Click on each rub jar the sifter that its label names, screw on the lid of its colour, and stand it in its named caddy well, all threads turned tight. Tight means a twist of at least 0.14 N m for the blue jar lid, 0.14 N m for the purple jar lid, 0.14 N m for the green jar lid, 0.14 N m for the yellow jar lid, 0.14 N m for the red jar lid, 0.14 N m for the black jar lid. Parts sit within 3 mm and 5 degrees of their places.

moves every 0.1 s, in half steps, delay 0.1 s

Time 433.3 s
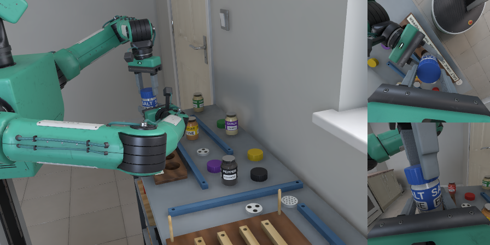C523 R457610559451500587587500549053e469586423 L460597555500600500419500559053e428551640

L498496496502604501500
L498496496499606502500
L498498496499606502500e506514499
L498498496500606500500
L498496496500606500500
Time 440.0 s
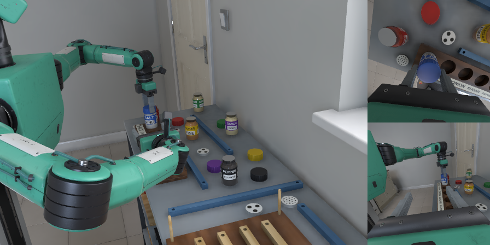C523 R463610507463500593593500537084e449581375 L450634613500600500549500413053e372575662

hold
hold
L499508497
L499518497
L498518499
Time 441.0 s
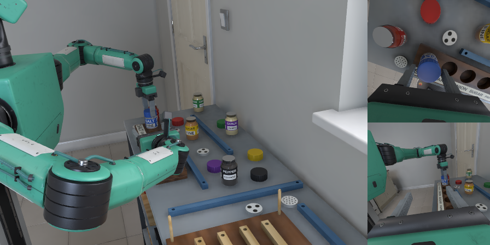C523 R462610507463500593593500537084e449581375 L450638613501600500549500413064e372575662

L498482499
L497462501500498500500
L492436504500488500500
L484420513502474501500
L469430527500454500500
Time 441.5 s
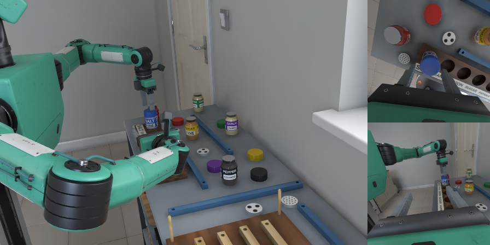C523 R463610507463500593593500537084e449581375 L449628614500600500554500416064e371575662

L456456543500432500500
Re501500503 L444496553500416500500e421502494
L441532557500410500500e415504490
L450568548500422500500
L462590534500440500500
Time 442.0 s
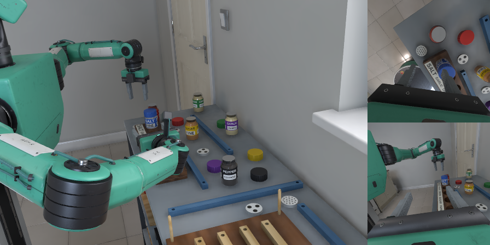C523 R462610507463500593593500537084e449581375 L437626627500600500595500468064e354574661

L478598518500464500500
L489596509500484500500
L496574502
L497548498e512506504
L497522498
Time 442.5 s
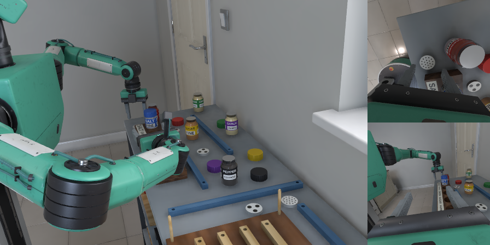C523 R463610507463500593593500537084e449581375 L433649631500600500599500490064e348572660

hold
hold
hold
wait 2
L496512499
L492526502
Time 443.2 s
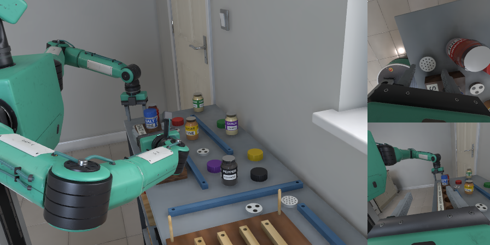C523 R462610507463500593593500537084e449581375 L433651631500600500599500490064e349573660

L494534501
L496532499
L498524499
L498514499500500500460
L498506499501500498460
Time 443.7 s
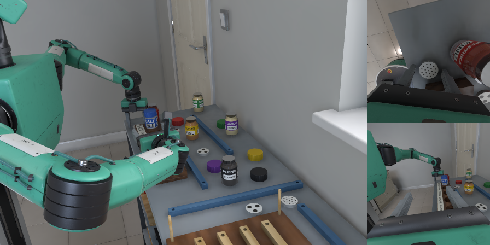C523 R463610507463500593593500537084e449581375 L432659631500600500599500490064e351573660

L498500499501500498460
L497498498500500500460
L498498499500500500490
L499498497500500500490
L499498497500500500490
hold
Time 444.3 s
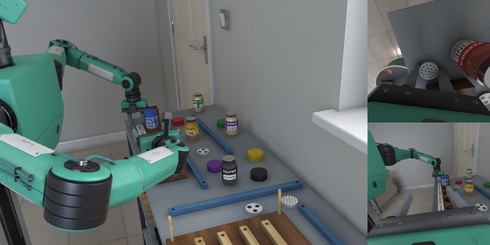C523 R462610507463500593593500537084e449581375 L432660631500600500599500490045e351572660

hold
hold
L498484499
L498464499
L498436499
L498416499500498500500e479504495
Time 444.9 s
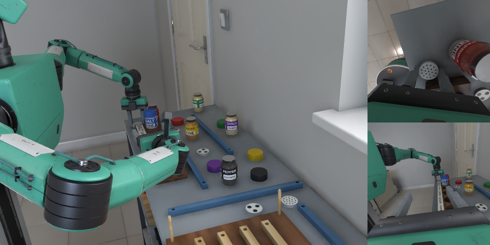C523 R463610507463500593593500537084e449581375 L432655631500600500599500490045e350572660

L502404501500490500500e483508496
L509404504500480500500e496510499
L520422509500460500500
L533446516500438500500
L544472521500416500500
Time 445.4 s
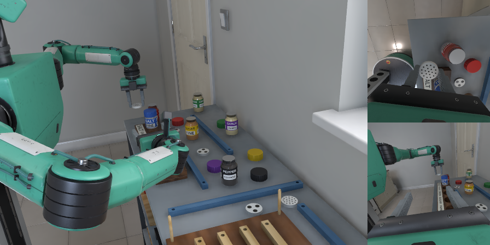C523 R462610507463500593593500537084e449581375 L435633633500600500599500511045e346574659

L551490525500402500500
L554498528500396500500
L555498526501396498500
L547498523501404498500
L540498520501420498500
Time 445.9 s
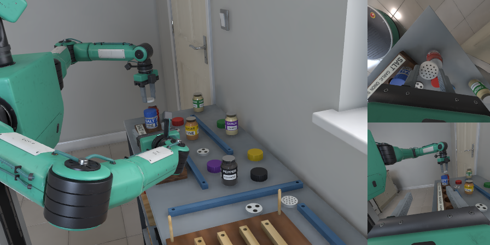C523 R463610507463500593593500537084e449581375 L449631640500600500554500584045e359574662

L527496514501444498500
L517496507501464498500
hold
L501498498500494500500
hold
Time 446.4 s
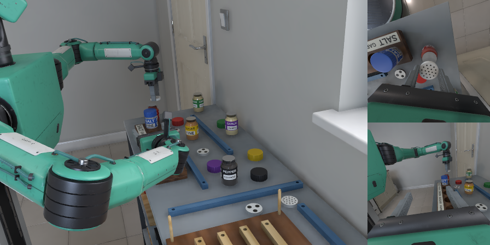C523 R462610507463500593593500537084e449581375 L454631643500600500519500598045e365574662

hold
L483508500500502500500e490504500
L470516501e477504499
L473520501e478502500
L484520501e493500500
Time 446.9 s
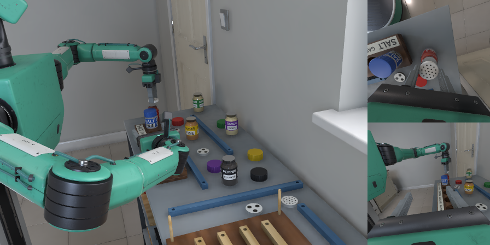C523 R462610507463500593593500537084e449581375 L451634643500600500519500598045e362574662

L493518500e501502503
L498512499
L498512499
L497514498
L497512498
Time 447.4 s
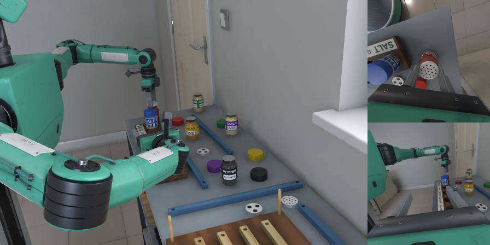C523 R462610507463500593593500537084e449581375 L450638643500600500519500598045e361574662

hold
hold
L498514499
L498522499
L498526499
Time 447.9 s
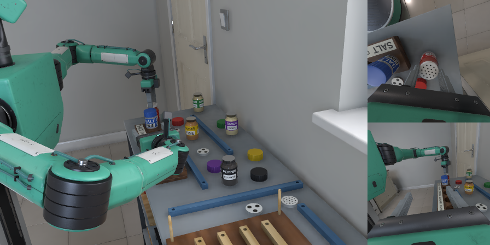C523 R462610507463500593593500537084e449581375 L450639643501600500519500598045e360574662

L498528499
L499528497
L499526497
L499512497
L498496499
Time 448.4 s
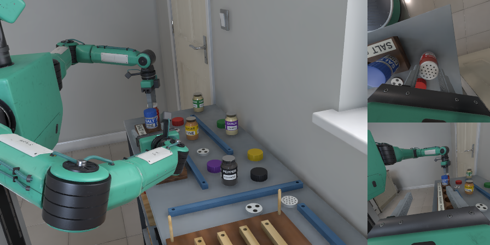C523 R462610506463500593593500537084e449581375 L450639643500600501519499598045e361574662

L497484498
L498476496
L498478496
hold
hold
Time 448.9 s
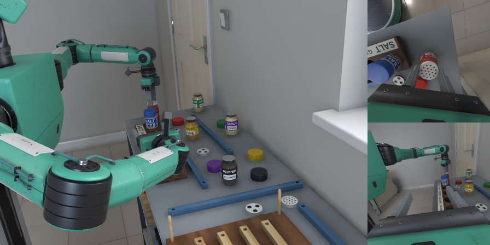C523 R462610507463500593593500537084e449581375 L450636643500600500519500598045e360574662

L498494499
hold
hold
hold
L498506499
L498514499
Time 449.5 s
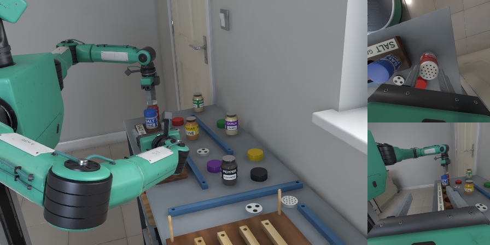C523 R462610507463500593593500537084e449581375 L450636643500600500519500598045e360574662

L497512498
L498508496500500500515
hold
L498500499
hold
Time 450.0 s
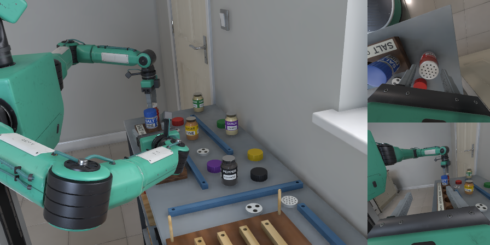C523 R462610507463500593593500537084e449581375 L450639643500600500519500598060e361574662

L498496499500498500500
L505484496500490500500
L515468493501478498500
L531454487501456498500
L544450482500434500510
L558462477498414499500
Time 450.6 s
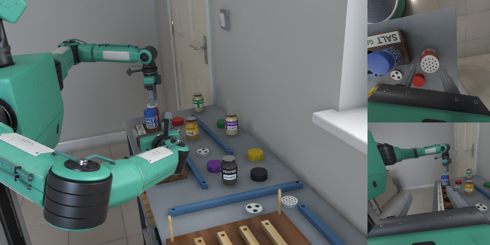C523 R462610507463500593593500537084e449581375 L453634642500600500502500600060e364574662

L564482474499402497500
L567494473501396498500
L567500473500396500500
L560516476500406500500
L551536479499422497500e559504492
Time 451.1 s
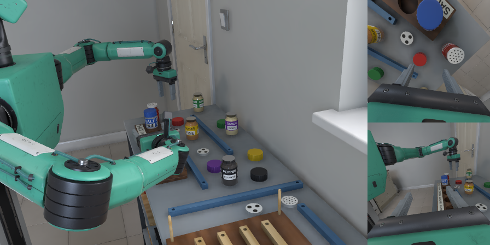C523 R463610507463500593593500537084e449581375 L470629636500600500425500566070e382576661

L532560486499446497500e542506492
L518574491499468497500e528508495
L506566495500486500500
L501542498
L497518498
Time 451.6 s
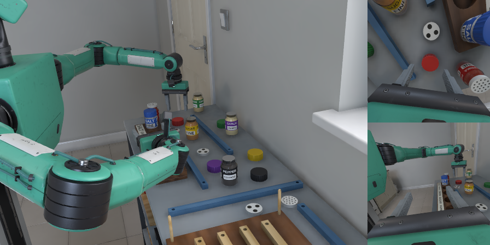C523 R462610507463500593593500537084e449581375 L479644633500600500404500527070e392578660

hold
hold
hold
L496506502
L492518504
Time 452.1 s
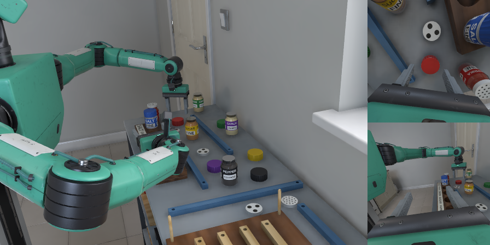C523 R463610507463500593593500537084e449581375 L479647633500600500404500528070e392579660

L492534504
L493542503
L497538501
L498526499
L498516499
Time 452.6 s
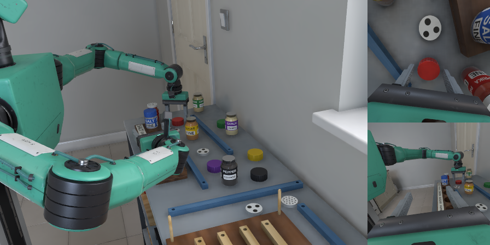C523 R463610507463500593593500537084e449581375 L478656634500600500404500528070e392580660

L497510498501500498460
L497506498501500498460
L499502497500500500460
L499500497500500500490
L498500499500500500490
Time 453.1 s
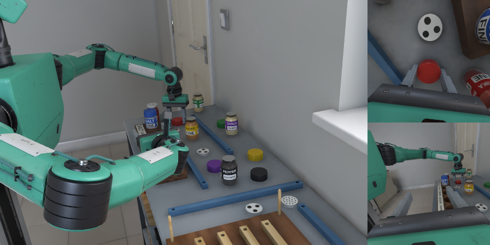C523 R462610507463500593593500537084e449581375 L478659634500600500404500528053e392581660

L498500499500500500490
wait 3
L498486499
L498468499
L498438499
L496416499500498500500
